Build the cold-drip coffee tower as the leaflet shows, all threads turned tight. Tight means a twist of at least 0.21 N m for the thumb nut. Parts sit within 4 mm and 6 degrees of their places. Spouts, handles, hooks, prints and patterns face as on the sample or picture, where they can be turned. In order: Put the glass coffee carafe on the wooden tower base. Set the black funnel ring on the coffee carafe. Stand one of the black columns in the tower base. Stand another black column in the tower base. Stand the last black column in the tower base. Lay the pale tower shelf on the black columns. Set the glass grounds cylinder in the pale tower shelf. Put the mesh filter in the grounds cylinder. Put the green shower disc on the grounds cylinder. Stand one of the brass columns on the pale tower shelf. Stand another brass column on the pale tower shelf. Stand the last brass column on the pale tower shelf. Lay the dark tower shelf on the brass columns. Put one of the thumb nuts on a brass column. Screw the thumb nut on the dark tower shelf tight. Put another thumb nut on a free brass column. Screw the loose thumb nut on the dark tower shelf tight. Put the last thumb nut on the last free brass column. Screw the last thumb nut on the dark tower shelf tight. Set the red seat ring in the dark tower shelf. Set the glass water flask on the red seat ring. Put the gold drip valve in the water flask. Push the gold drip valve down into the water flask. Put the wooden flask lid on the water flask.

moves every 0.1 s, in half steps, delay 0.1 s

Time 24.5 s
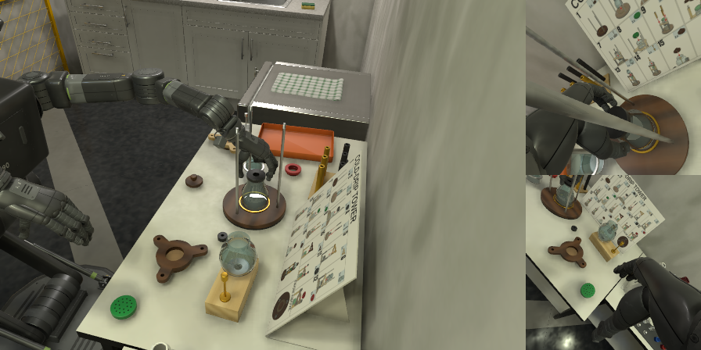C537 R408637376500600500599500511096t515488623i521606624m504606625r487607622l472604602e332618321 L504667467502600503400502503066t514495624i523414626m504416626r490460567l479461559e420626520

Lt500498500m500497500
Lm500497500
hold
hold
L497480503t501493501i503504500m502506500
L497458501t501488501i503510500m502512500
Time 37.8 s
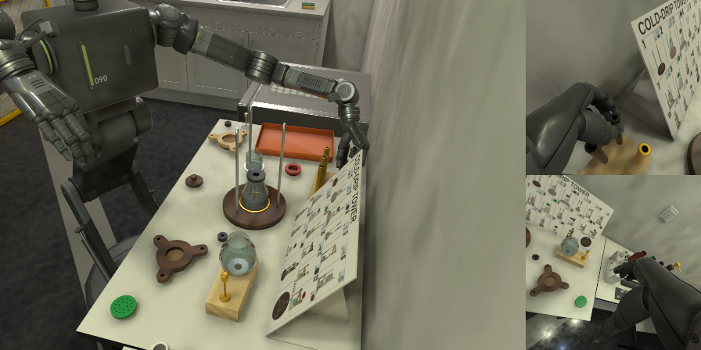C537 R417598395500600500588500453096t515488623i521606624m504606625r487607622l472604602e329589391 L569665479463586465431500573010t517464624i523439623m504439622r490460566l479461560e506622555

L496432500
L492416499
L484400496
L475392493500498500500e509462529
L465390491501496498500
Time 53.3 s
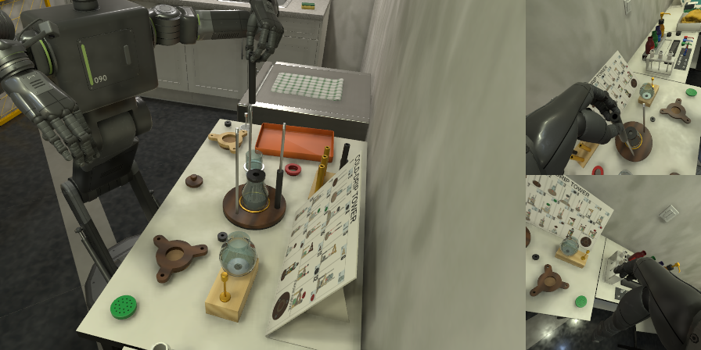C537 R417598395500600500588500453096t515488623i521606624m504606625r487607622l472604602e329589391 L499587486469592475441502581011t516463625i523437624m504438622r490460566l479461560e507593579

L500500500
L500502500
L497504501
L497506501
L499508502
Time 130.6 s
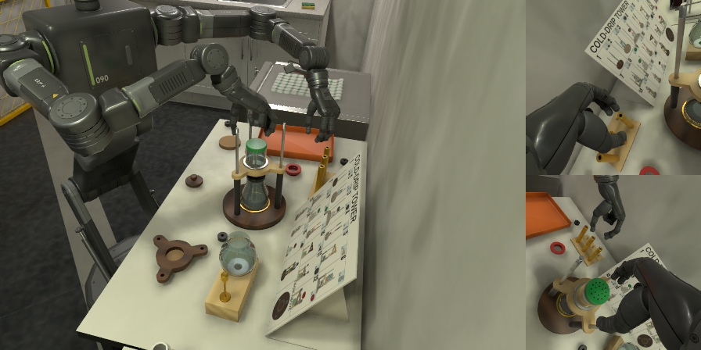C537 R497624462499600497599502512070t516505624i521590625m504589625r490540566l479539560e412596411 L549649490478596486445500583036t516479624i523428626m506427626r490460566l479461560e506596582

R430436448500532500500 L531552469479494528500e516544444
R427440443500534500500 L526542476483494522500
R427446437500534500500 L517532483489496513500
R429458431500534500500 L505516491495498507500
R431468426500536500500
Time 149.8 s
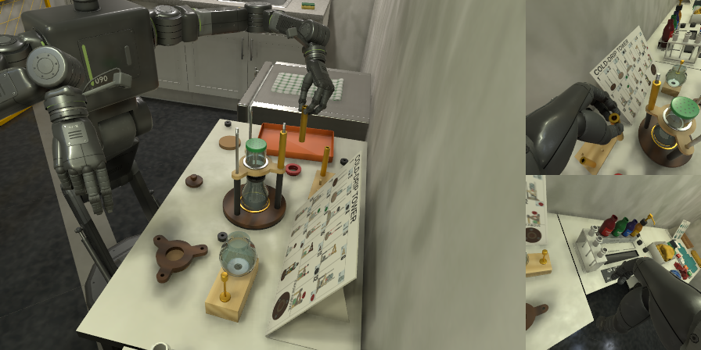C537 R433615381500600500546500411070t516505624i521590625m504589625r490540566l479539560e348594387 L534621491463589472442502582010t516464625i522439623m503439622r490460566l479461560e501590593

Re498496499 L440410489501504498500e501476498
L434414488
L424428487501500498500
L412436485
L407450487500498500500
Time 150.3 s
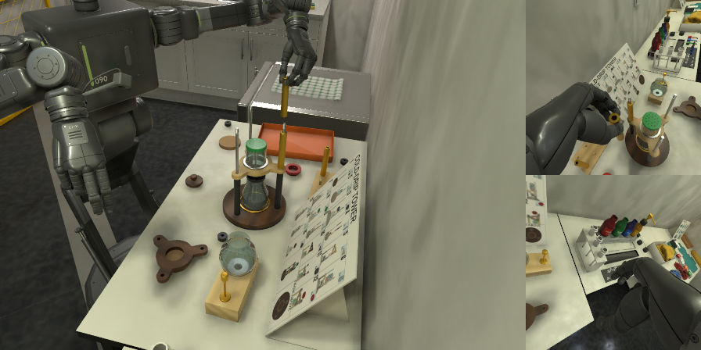C537 R433615381500600500546500411070t516505624i521590625m504589625r490540566l479539560e348594387 L517600488465590472443503582010t516464625i522439623m503439622r490460566l479461560e501585592

L411460488500496500500
L427474490
L452486493
L474494497
hold
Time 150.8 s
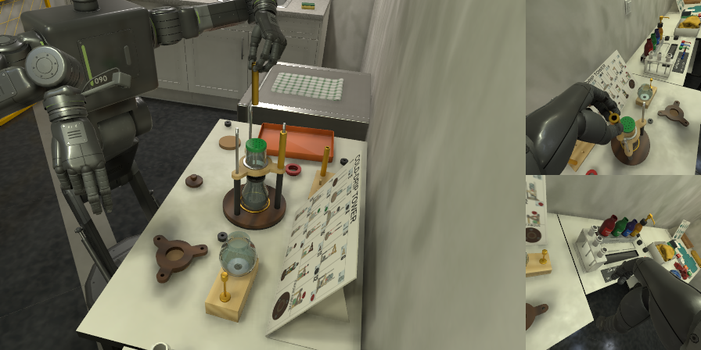C537 R432615381500600500546500411070t516505624i521590625m504589625r490540566l479539560e348594387 L499593485466590472442503581010t516464625i522439623m503439622r490460566l479461560e502583591

hold
hold
hold
hold
L497498501501500503500
L498496499502500505500
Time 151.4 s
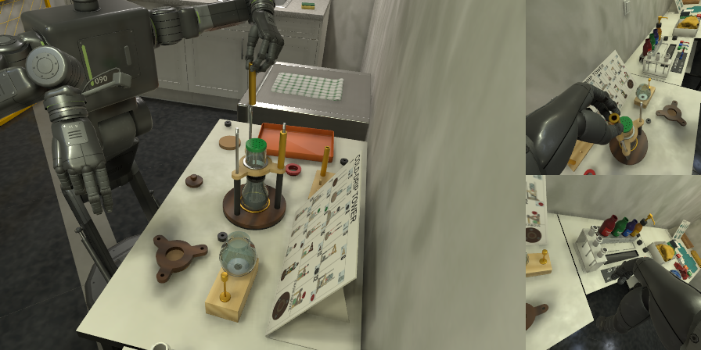C537 R433615381500600500546500411070t516505624i521590625m504589625r490540566l479539560e348594387 L499593485466590472442503581010t516464625i522439623m503439622r490460566l479461560e502583591

L498496499
L498498499
L497502501
L497506501
L497508501
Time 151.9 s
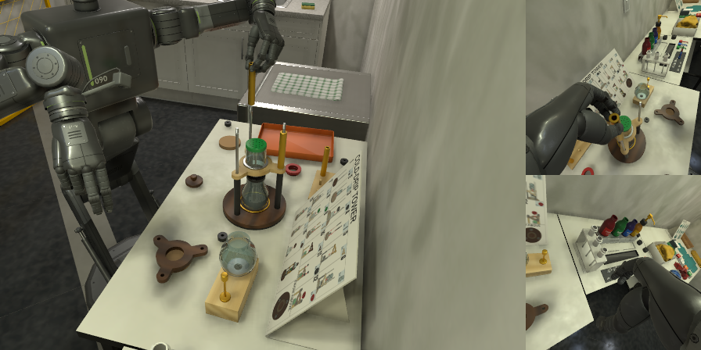C537 R433615381500600500546500411070t516505624i521590625m504589625r490540566l479539560e348594387 L499593485464589473442501581010t516464625i522439623m503439622r490460566l479461560e502583590

L497510501
L499510502
L499508502
L497504501
hold
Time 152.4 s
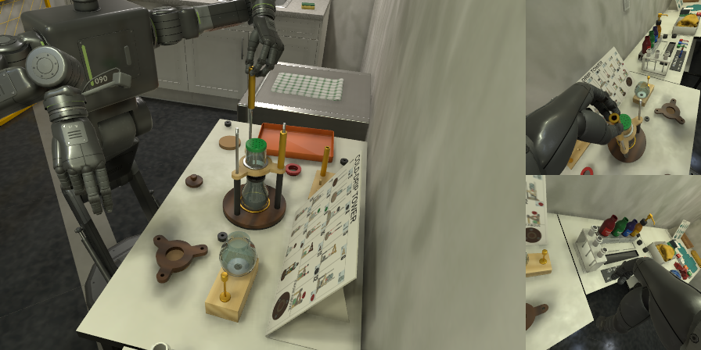C537 R433615381500600500546500411070t516505624i521590625m504589625r490540566l479539560e348594387 L499596485464589473442501581010t516464625i522439623m503439622r490460566l479461560e501584591

hold
hold
L497512501
L497530501
L497552501
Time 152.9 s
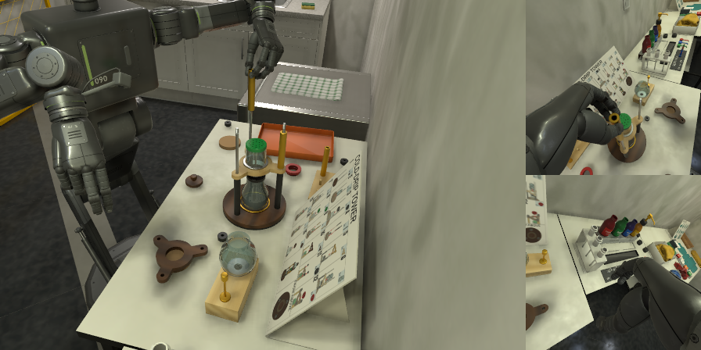C537 R432615381500600500546500411070t516505624i521590625m504589625r490540566l479539560e348594387 L499600485464589473442501581010t516464625i522439623m503439622r490460566l479461560e501585592

L499568502
L497582501
L498584499
L497582501
L497576501
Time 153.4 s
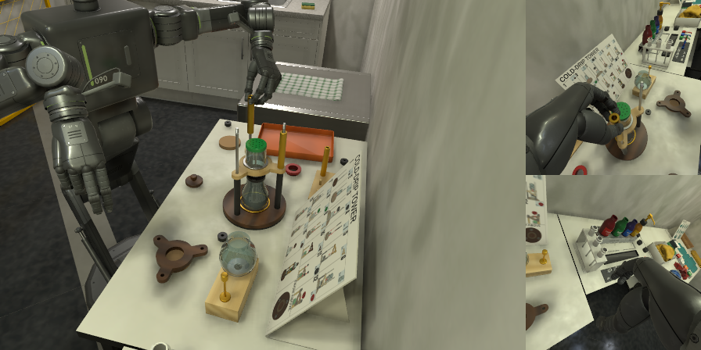C537 R433615381500600500546500411070t516505624i521590625m504589625r490540566l479539560e348594387 L499621485463589473442501581010t516464625i522439623m503439622r490460566l479461560e499590596

L497556501
L499536502e500500500
L499518502e500494500
hold
hold
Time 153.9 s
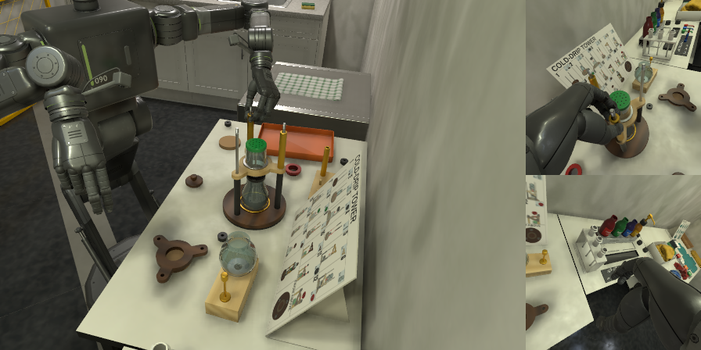C537 R433615381500600500546500411070t516505624i521590625m504589625r490540566l479539560e348594387 L499630485464589473442501581010t516464625i522439623m503439622r490460566l479461560e498590597

hold
Lt498507499i500496499m500496499
Lt498506499i499496499m501496499
Lt499506499i498496499m501496499
L498498499t499510500i499496499m501496499
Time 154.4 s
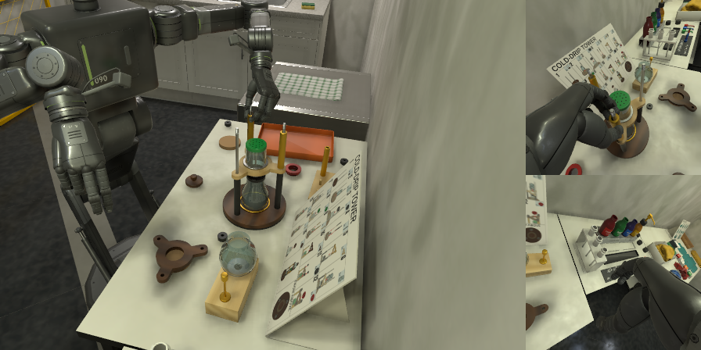C537 R432615381500600500546500411070t516505624i521590625m504589625r490540566l479539560e348594387 L499630485464589473442501581019t514469624i521435622m504435621r490460566l479461560e498590597

Lt499506501i501495500m500495500
Lt498503501i501492502m499493502
Lt499499500i500497501m499495502
Li499500501m500499502
Li499501501
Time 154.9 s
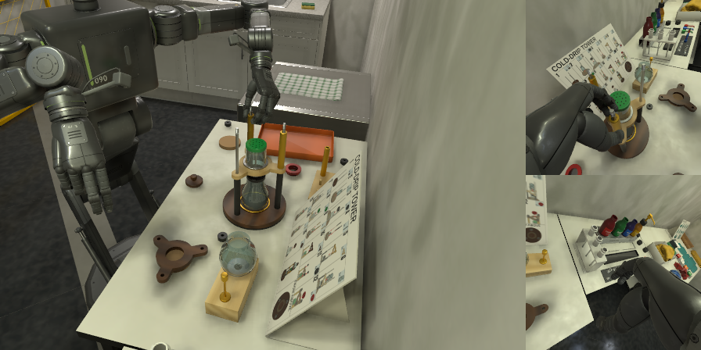C537 R432615381500600500546500411070t516505624i521590625m504589625r490540566l479539560e348594387 L499630485464589473442501581030t513474624i521429624m504428623r490460566l479461560e498590597

Li500501501m500501502
Lt499500500i500500501m500499502
Li500499501
hold
hold
hold
L499500502
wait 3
L497482501t503505500i503500500m502500500
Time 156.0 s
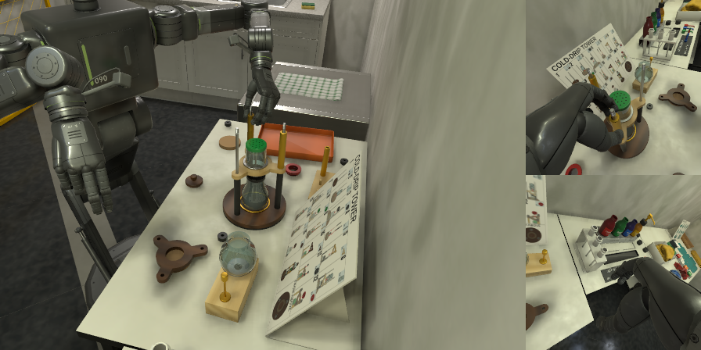C537 R432615381500600500546500411070t516505624i521590625m504589625r490540566l479539560e348594387 L499630485464589473442501581031t512473624i521428625m504428625r490460566l479461560e498590597

L497466501
L504462501i502500500
L511472504
L532494512500498500500
L553518519
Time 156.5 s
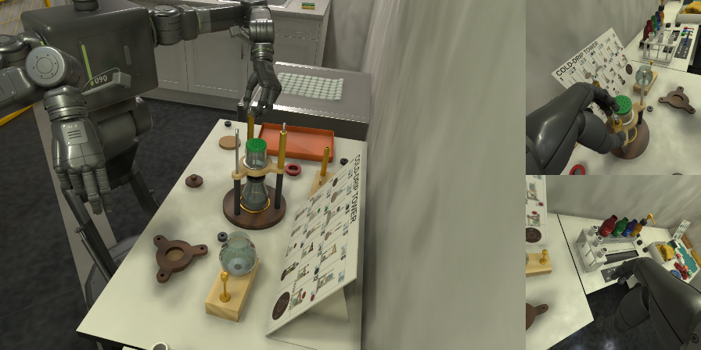C537 R432615381500600500546500411070t516505624i521590625m504589625r490540566l479539560e348594387 L501624486464589473442501581036t515478624i524428625m506428625r490460566l479461560e498589598

L571534526499498502500
L582544532499498502500
L586548532
L587548530500498500500
L585548529500498500500
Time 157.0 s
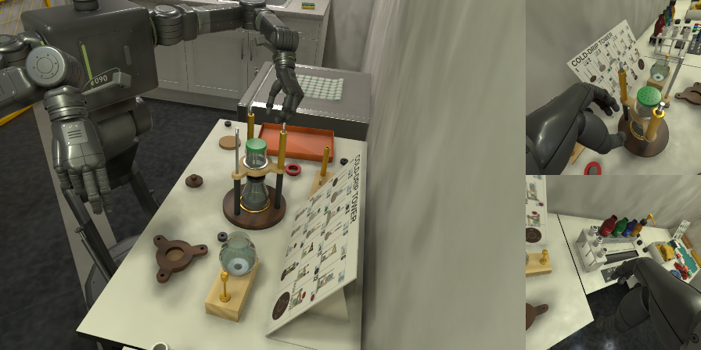C537 R433615381500600500546500411070t516505624i521590625m504589625r490540566l479539560e348594387 L521634493463589472440500580036t515478624i524428625m506428625r490460566l479461560e496591599

L585550529
L583550529
L583552530
L582552532
L583550535500500500500
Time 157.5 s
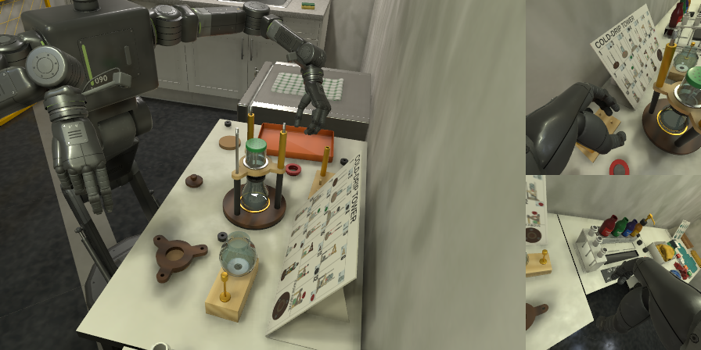C537 R433615381500600500546500411070t516505624i521590625m504589625r490540566l479539560e348594387 L543648501462588472440500580036t515478624i524428625m506428625r490460566l479461560e500595594

L579548534499502502500e523522455
L574546531497502503500e522522451
L556536523497502501500
L534528517
L514514509500500500500
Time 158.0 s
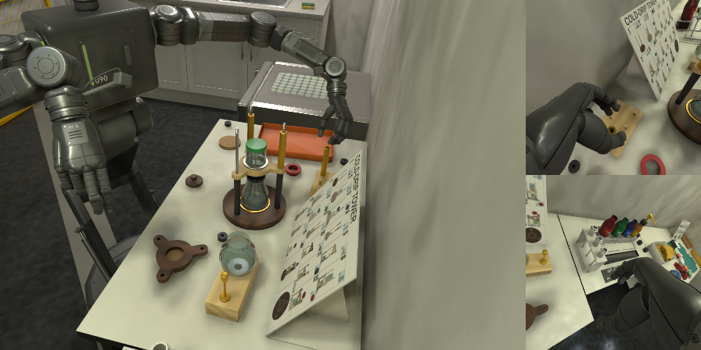C537 R433615381500600500546500411070t516505624i521590625m504589625r490540566l479539560e348594387 L562660508460587471441500581036t515478624i524428625m506428625r490460566l479461560e505601583

L503502503500500500500
hold
hold
hold
L497508501
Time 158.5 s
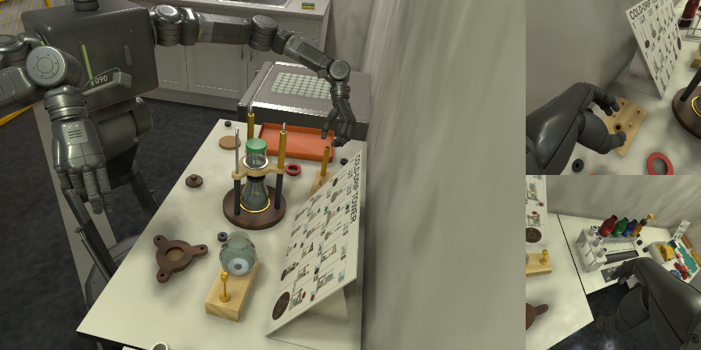C537 R433615381500600500546500411070t516505624i521590625m504589625r490540566l479539560e348594387 L563661509459587471441500581036t515478624i524428625m506428625r490460566l479461560e505602582

L497520501
L497532501
L496538499
L496532499
L497522501
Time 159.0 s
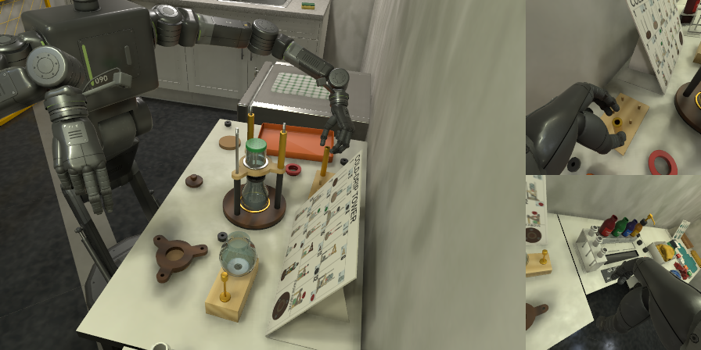C537 R433615381500600500546500411070t516505624i521590625m504589625r490540566l479539560e348594387 L563670509459587471441500581036t515478624i524428625m506428625r490460566l479461560e506606579

L497510501
hold
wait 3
L496496499
hold
hold
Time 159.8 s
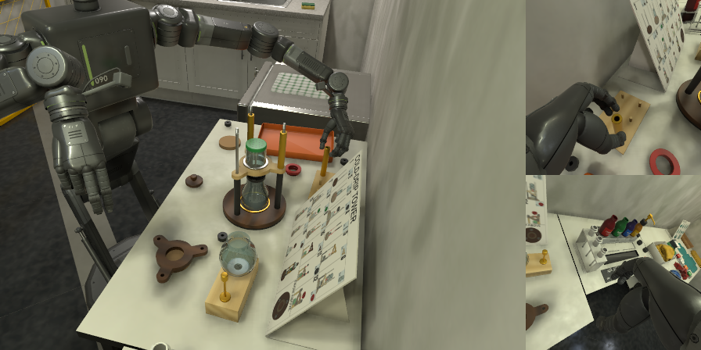C537 R433615381500600500546500411070t516505624i521590625m504589625r490540566l479539560e348594387 L563671509460587471441500581036t515478624i524428625m506428625r490460566l479461560e506606579

hold
Lt500492501i498504501m498504501
Lt501489500i499508498m498508497
Lt501488499i499509498m499508497
Lt502486498i500508498m500508497
Lt502487497i499508497m500508496
